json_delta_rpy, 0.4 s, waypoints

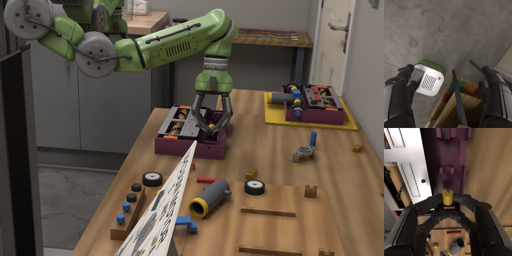R 492 -86 62, 0 -21 -98, 100 -3 0, 13, tips 19 -14 146, 18 15 146, -18 5 142, -18 -6 142. L 90 529 85, 0 0 -100, 92 39 0, 126, tips 18 74 147, 18 -74 147, -18 -74 147, -18 74 147. Base. Camera 557 -1329 524, -9 93 -35, 99 11 4

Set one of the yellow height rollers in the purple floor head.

{"right": {"position": {"x": 0.1, "y": -2.3, "z": -0.7}, "grip": 0.00, "thumb": {"thumb_x": -0.1, "thumb_y": 21.4, "thumb_z": -10.6}, "index": {"index_x": 0.0, "index_y": -31.0, "index_z": -16.0}, "middle": {"middle_x": 0.0, "middle_y": -20.3, "middle_z": -11.1}, "ring": {"ring_x": 0.0, "ring_y": 19.8, "ring_z": -11.0}}, "left": {"position": {"x": 0.1, "y": -0.1, "z": 0.1}}, "base": {"forward": 0.0, "left": 0.1, "turn_left": 0.0}}
